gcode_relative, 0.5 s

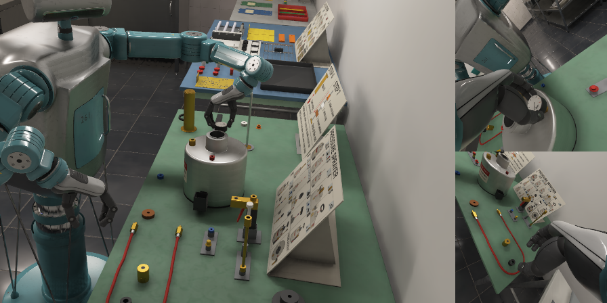R 329 -416 237, 0 0 -100, 87 50 0, 40, tips 15 19 124, 21 74 125, 4 74 125. L 503 199 213, 0 -1 -100, 97 25 -1, 35, tips 15 -20 124, 23 -70 126, 6 -71 126. Base. Camera 723 -1173 868, -12 87 -48, 98 17 6

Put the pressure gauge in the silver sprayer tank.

T1 G91 G1 X0.0 Y0.0 Z0.0 A0.0 B0.0 C0.0 S39.5
T2 G91 G1 X0.4 Y-0.2 Z0.1 A0.3 B0.3 C1.9 S38.6
T2 M100 (thumb) -0.6 14.4 2.3
T2 M100 (index) 0.8 -7.1 1.0
T2 M100 (middle) -0.4 -8.1 2.5
